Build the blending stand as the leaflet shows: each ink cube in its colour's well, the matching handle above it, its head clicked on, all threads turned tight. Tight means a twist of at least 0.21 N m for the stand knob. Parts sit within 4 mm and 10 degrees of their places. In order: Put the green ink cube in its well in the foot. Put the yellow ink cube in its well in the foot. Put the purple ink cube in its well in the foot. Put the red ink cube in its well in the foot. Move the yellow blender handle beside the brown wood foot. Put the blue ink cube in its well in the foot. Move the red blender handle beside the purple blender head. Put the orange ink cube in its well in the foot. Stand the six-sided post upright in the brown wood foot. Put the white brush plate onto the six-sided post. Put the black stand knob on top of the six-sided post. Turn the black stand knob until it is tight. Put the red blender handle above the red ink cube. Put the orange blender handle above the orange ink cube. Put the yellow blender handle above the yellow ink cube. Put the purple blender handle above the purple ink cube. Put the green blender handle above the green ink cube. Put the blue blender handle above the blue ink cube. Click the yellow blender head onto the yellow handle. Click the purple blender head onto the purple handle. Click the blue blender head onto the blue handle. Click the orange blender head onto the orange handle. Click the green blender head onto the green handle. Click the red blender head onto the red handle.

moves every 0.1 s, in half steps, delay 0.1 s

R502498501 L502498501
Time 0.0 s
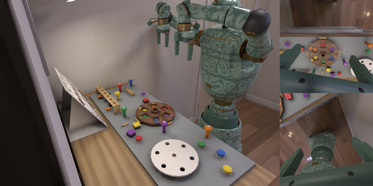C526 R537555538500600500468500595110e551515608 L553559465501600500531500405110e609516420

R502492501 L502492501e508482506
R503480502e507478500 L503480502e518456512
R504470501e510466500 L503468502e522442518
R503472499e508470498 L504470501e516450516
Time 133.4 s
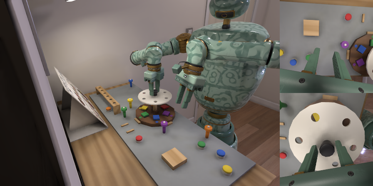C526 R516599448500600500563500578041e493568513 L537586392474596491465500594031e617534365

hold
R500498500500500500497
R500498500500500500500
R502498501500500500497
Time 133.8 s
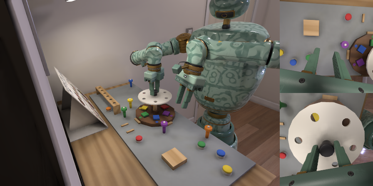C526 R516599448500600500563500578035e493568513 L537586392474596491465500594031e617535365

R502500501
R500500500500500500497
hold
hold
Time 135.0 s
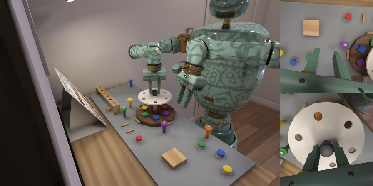C526 R516599448500600500599500483031e491558515 L537586392474596491465500594031e617535365

R500498500500612500500
R500498500500612500500
R500498500499612502500
R500498500501612503500
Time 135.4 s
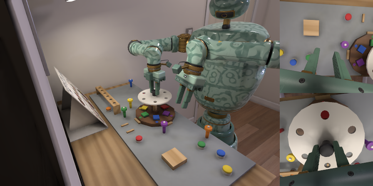C526 R516599448500600500555500416031e491552516 L537586392474596491465500594031e617535365

R500498500502614501500
R500498500500612500500
R502498501500612500500
R502498501499612502500
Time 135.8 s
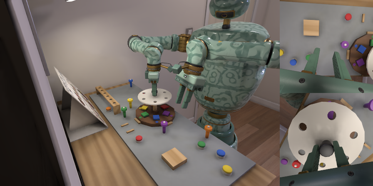C526 R516599448500600500475500403031e491545516 L537586392474596491465500594031e617534365

R500498500499612502500
R500498500500612500500
R500498500500614500500
R500498500500612500500
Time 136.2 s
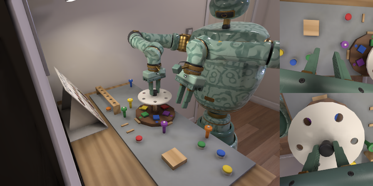C526 R516599448500600500412500453031e492538516 L537586392474596491465500594031e617534365

R500498500500612500500
R500498500500612500500
R500498500500612500500
R500498500499612502500
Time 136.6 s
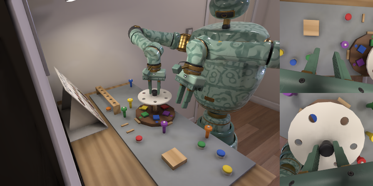C526 R516599448500600500406500533031e493532516 L537586392474596491465500594031e617534365

R500498500499614502500
R500498500500612500500
R500498500500612500500
R502498501500612500500
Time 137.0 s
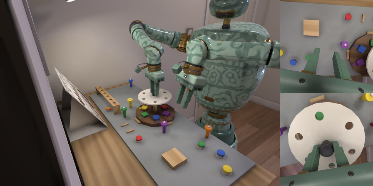C526 R516599448500600500462500592031e495525515 L537586392474596491465500594031e617534365

R502498501500604500510
R500498500500566500500
hold
R502498501500504500500
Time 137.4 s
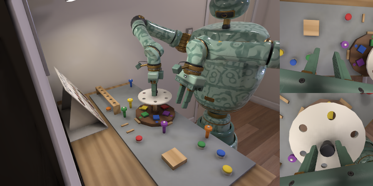C526 R516599448500600500521500598041e498518513 L537586392474596491465500594031e617534365

R502498501500492500500
R502498501500454500500
R502500501500412500500
R501500503500390500500
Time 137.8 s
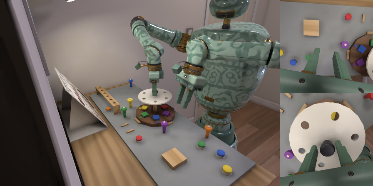C526 R516599448500600500499500600041e498519513 L537586392474596491465500594031e617534365

R500500500500386500500
R500500500500388500500
R502500501500390500500
R502500501500388500500
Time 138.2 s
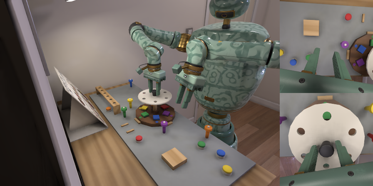C526 R516599448500600500425500567041e494527515 L537586392474596491465500594031e617534365

R502500501500388500500
R502500501500388500500
R502500501500388500500
R500500500500388500500
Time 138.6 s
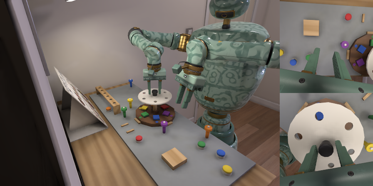C526 R516599448500600500400500490041e492534516 L537586392474596491465500594031e617535365

R500500500500386500500
R502500501500388500500
R502500501500388500500
R502500501500388500500
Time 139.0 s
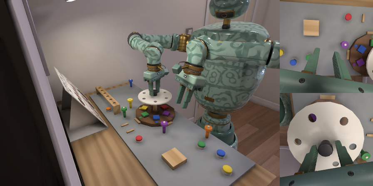C526 R516599448500600500440500420041e491541516 L537586392474596491465500594031e617535365

R502500501500388500500
R502500501500386500500
R502500501500388500500
R502498501500388500500
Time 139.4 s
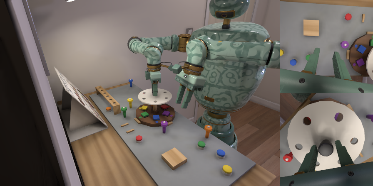C526 R516599448500600500519500402041e491547516 L537586392474596491465500594031e617534365

R502498501500388500500
R502500501500388500500
R500500500500388500500
R500500500500388500500
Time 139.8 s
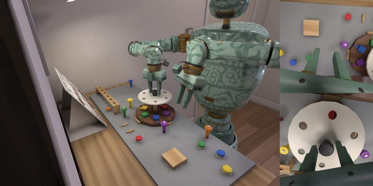C526 R516599448500600500586500448041e491553515 L537586392474596491465500594031e617534365

R502500501500388500500e505540493
R502500501500388500500
R502500501501388498500
R500500500501388498500
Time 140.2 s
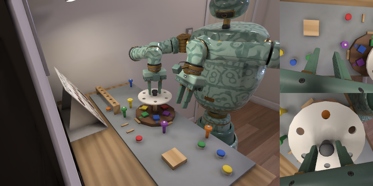C526 R516599448499600500596501528041e492561514 L537586392474596491465500594031e617535365

R502500501500396500500
R502498501500434500500
R502498501500476500500
R500498500500496500500
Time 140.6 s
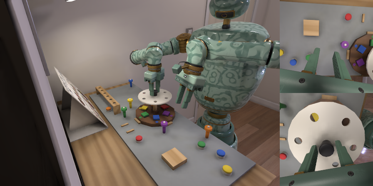C526 R516599448499600500563500577041e493567513 L537586392474596491465500594031e617535365

R500500500500500500497
hold
R502500501500502500497
hold
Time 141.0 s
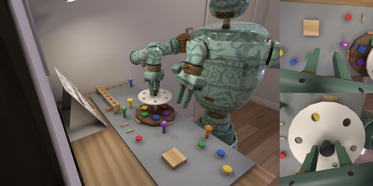C526 R516599448499600500563500578035e493567513 L537586392474596491465500594031e617535365

R502498501500500500497
hold
R500498500500500500497
hold
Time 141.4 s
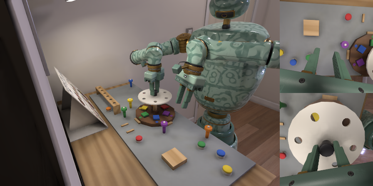C526 R516599448499600500563500578031e493567513 L537586392474596491465500594031e617535365

hold
hold
R502500501499546502500
R502500501499592502497e495478507
R500500500499612502500
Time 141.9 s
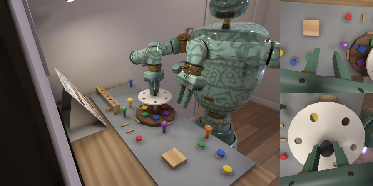C526 R516599448499600500572500569031e493566513 L537586392474596491465500594031e617535365

R500500500500612500500
R499498502500612500500
R499498502501612503500
R500498500501612503500
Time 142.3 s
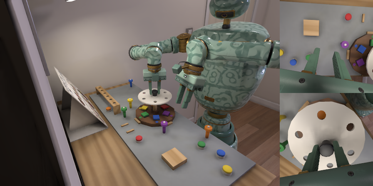C526 R516599448500600500600500494031e491559515 L537586392474596491465500594031e617534365

R500498500501612503500
R499498502499614502500
R499498502499612502500
R500498500501612503500
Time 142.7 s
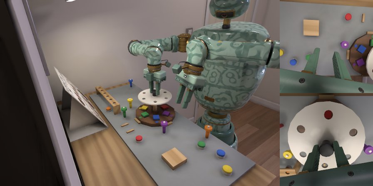C526 R516599448500600500563500422031e491551516 L537586392474596491465500594031e617534365

R500498500502612501500
R500498500502614501500
R500498500501612503500e501474503
R502498501499612502500
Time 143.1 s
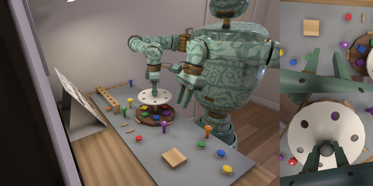C526 R516599448500600501485501401031e491544516 L537586392474596491465500594031e617534365

R500498500499612502500
R500498500500612500500
R500498500500612500500
R500498500499612502500
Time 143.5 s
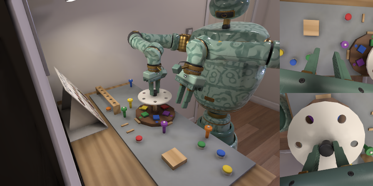C526 R516599448500600501417501444031e492538516 L537586392474596491465500594031e617534365

R500498500501612503500
R500498500501614503500
R500498500499612502500
R500498500499612502500
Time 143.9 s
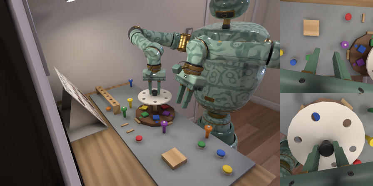C526 R516599448500600501403500524031e493531515 L537586392474596491465500594031e617534365

R500498500499612502500
R500498500500614500500
R500498500500612500500
R500498500499612502500
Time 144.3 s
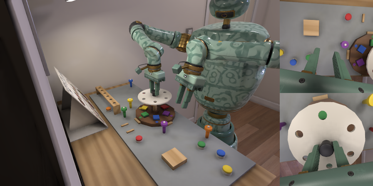C526 R516600448500600500452500588031e495525514 L537586392474596491465500594031e617534365

R500498500499604502510
R500498500500566500500
R500498500500526500500
hold
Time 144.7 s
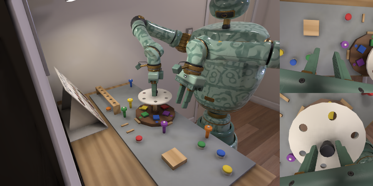C526 R516600448500600500519500598041e498518513 L537586392474596491465500594031e617534365

R502498501500492500500
R502498501500456500500
R502500501500418500500
R502500501500398500500
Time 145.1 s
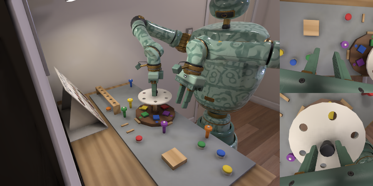C526 R516599448500600500509500600041e498519513 L537586392474596491465500594031e617534365

R500500500500396500500
R502500501500394500500
R502500501501396498500
R502500501501396498500
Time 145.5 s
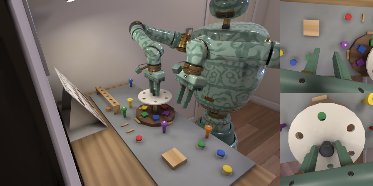C526 R516599448500600500437500578041e495526515 L537586392474596491465500594031e617534365

R500498500500396500500
R499498502500396500500
R501500503500394500500
R502500501501394498500
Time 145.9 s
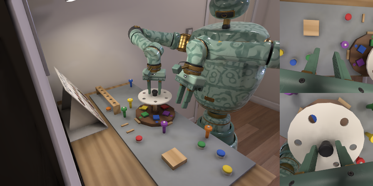C526 R516599448500600501401500512041e493533515 L537586392474596491465500594031e617534365

R502500501501394498500
R500500500500396500500
R502500501498396499500
R502500501500396500500
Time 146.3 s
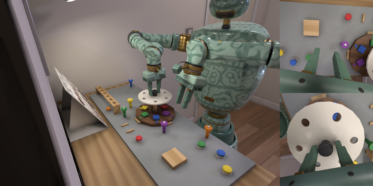C526 R516599448500600501421501439041e492539516 L537586392474596491465500594031e617534365

R502500501500396500500
R503500499500396500500
R502498501501394498500
R502498501501396498500
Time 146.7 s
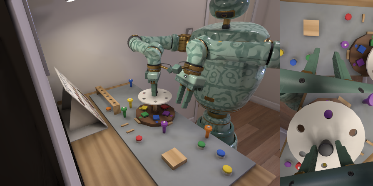C526 R516599448499600501486501401041e491545516 L537586392474596491465500594031e617534365

R500500500500402500500
R500500500500438500500
R502500501500478500500
hold
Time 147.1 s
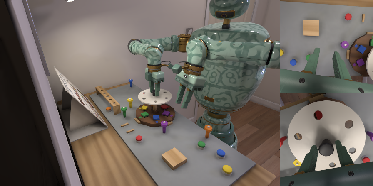C526 R516599448499600501549501413041e491550515 L537586392474596491465500594031e617535365

R500500500500500500497
R500498500
R502498501500500500497
hold
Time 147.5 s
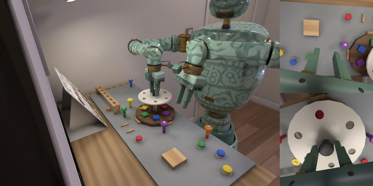C526 R516599448499600501550501413038e491550515 L537586392474596491465500594031e617534365

R500500500500500500497
R500500500
R502500501500500500497
hold
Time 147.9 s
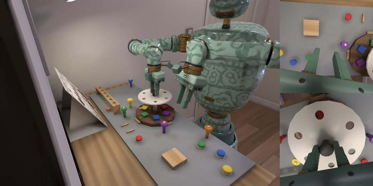C526 R516599448499600501550501414032e491550515 L537586392474596491465500594031e617534365

hold
hold
R500498500499542502495
R500498500499584502500
